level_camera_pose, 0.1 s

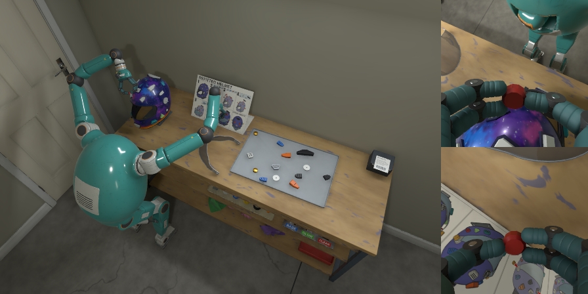R -86 1305 1257, 0 100 0, -97 0 -22, 16, tips 0 -18 130, 12 15 131, -12 15 131. L -597 1067 1266, 23 81 -54, -96 29 3, 16, tips 0 18 129, 12 -16 131, -12 -15 130. Base. Camera 2211, -4 79 62, 100 5 0
R479826564500600500403500478016t500500500i500500500m500500500 L351767566523581446404529503016t500500500i500500500m500500500 B500500500

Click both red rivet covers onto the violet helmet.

R479826564500600500403500478001t500513493i500487493m500487493 L351767566523581446404529503000t500489496i500513492m500512492 B501530500
